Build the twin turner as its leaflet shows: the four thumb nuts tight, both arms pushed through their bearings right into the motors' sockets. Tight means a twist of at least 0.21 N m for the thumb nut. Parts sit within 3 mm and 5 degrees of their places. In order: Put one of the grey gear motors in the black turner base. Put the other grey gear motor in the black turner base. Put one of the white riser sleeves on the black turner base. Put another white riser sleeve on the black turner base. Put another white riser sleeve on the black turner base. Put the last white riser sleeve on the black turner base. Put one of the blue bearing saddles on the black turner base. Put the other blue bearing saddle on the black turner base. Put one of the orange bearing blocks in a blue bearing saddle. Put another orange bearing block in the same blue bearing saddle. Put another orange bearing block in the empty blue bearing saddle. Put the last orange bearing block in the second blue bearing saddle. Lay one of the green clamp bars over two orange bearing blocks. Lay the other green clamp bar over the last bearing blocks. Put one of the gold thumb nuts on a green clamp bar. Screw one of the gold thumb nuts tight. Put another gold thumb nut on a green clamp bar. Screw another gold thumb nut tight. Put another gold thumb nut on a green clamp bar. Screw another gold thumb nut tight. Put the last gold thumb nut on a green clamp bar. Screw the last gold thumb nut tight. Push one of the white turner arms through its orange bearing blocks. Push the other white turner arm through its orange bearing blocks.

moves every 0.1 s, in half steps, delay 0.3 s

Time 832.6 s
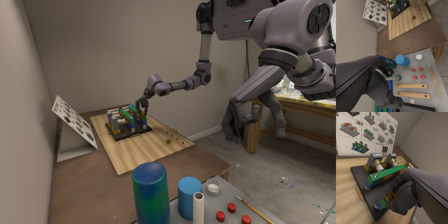C519 R455582489500600499414500551019t513529624i522562625m505565626r488543556l472540551e552534510 L546543327517592466587470461065t515493625i524414625m505413625r489460566l473463560e616526373

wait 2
R503500505502510499500
R503500505502516499500
R503500505500518500500
R505500507500516500500
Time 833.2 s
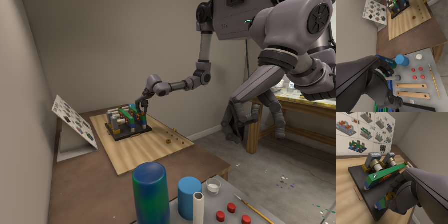C519 R455582489500600500417500555019t515529624i522562625m505565626r488543556l472540551e551534509 L546543327517592466587470461065t515493625i524414625m505413625r489460566l473463560e616526373

R505500507502510499500
hold
Ri499488496m500480491
hold
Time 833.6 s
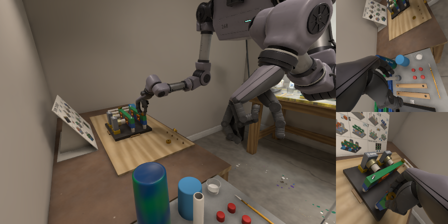C519 R455582489499600500423500564019t514529624i522561625m505566626r488543556l472540551e550534506 L546543327517592466587470461065t515493625i524414625m505413625r489460566l473463560e616526373

Rt506525491i499491497m500484493
Rt502509498i500497499m500494498
R505498507t500499500i500501500m500500501
Rm500501500
hold
Rt500500499i500500499m500501499
Rt500498499i500501499m500503499
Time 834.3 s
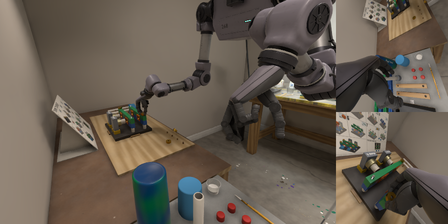C519 R455582489500600500424500564023t514527625i522564625m505567627r488543556l472540551e550534506 L546543328517592466587470461065t515493625i524414625m505413625r489460566l473463560e616526373

Rt500494500i501506500m500505500r500499503l500499502
Rt501493500i501508500m500505499r500498506l500499504
Rt501499500i500505500m500500499r500498506l500499504
R502486496t500498500i500504500m500501499r500499506l500499505
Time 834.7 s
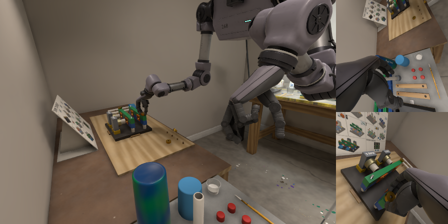C519 R455582490500600500424500565027t514525624i522566625m505569626r488543556l472540551e550534506 L546543328517592466587470461065t515493625i524414625m505413625r489460566l473463560e616526373

R509464492500496500500t500498500i500503500m500503500l500499504
R516460484500484500500m500503500r500500503l500499504
R521476478500472500500
R525494473500464500500
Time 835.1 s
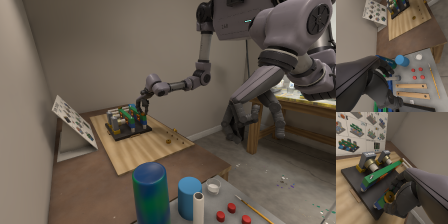C519 R456580489500600500424500565037t515521624i523573625m505572625r489540564l473539556e550534506 L546543328517592466587470461065t515493625i524414625m505413625r489460566l473463560e616526373

R528502471500462500500
R530504470499460498500
R532506468499460498500
R529504468498462501500
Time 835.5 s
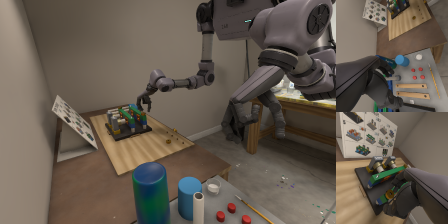C519 R460576485500600501412500548041t515519624i523575625m505575625r489540566l473538559e556534506 L546543328517592466587470461065t515493625i524414625m505413625r489460566l473463560e616526373

R531504467498462501500
R530504470500462500500
R530506470500462500500
R532506468499462498500
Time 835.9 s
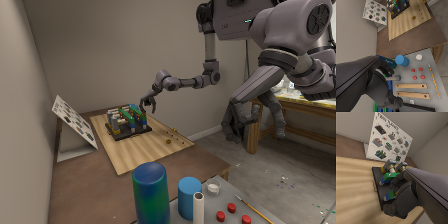C519 R467576478500600501402500521041t515519624i523575625m505575625r489540566l473538559e565534505 L546543328517592466587470461065t515493625i524414625m505413625r489460566l473463560e616526373

R531504467499462498500
R529504468498462501500
R529504468498462501500
R530506470499462498500
